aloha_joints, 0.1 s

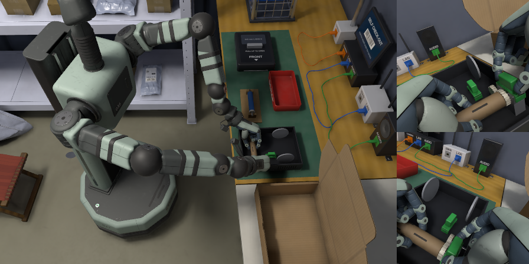R joints 102 13 50 59 9 -26 -27, 647 9 845, -23 48 -85, 91 41 -1, 15, tips 12 19 105, 13 57 105, 5 36 62, -8 34 55. L joints 118 11 32 100 22 35 24, 618 73 824, 34 -43 -84, -91 -39 -17, 8, tips 13 -24 104, 16 -52 106, 5 -36 61, -8 -34 54. Torso joints 630. Base. Camera 696 -671 1995, -21 52 -83, 93 36 -2
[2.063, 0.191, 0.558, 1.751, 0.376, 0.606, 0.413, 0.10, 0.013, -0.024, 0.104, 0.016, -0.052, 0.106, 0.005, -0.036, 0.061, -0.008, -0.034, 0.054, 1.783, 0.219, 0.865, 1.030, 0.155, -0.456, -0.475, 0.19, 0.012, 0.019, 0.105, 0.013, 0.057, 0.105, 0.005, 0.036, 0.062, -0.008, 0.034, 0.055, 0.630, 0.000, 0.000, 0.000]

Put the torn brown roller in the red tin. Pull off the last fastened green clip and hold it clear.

[2.064, 0.191, 0.558, 1.753, 0.376, 0.606, 0.413, 0.00, 0.017, -0.057, 0.088, 0.021, -0.018, 0.086, 0.005, -0.036, 0.058, -0.008, -0.033, 0.052, 1.783, 0.219, 0.865, 1.031, 0.156, -0.456, -0.475, 0.00, 0.015, 0.047, 0.095, 0.017, 0.032, 0.095, 0.005, 0.036, 0.059, -0.008, 0.034, 0.052, 0.630, 0.000, 0.000, 0.000]
